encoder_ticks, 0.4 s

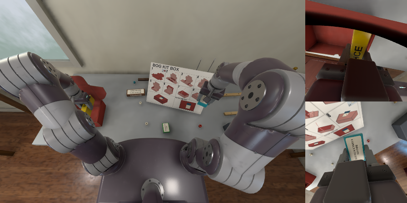R joints 19 -12 28 112 0 47 8, 344 -287 221, 9 -3 -100, -47 -88 -2, 49. L joints 37 21 14 106 -2 42 -31, 348 414 128, -5 -1 -100, 7 -100 0, 36. Torso joints 707. Base. Head 0 57. Camera 11 0 719, 54 0 -84, 0 -100 0
2267,1907,2364,3319,2051,2586,2144,49,2471,2288,2205,3252,2022,2524,1692,36,707,0,0,2048,2049,2696

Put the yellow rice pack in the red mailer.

2268,1906,2364,3320,2051,2586,2143,47,2474,2375,2261,3231,2014,2402,1698,33,707,0,0,2048,2049,2696
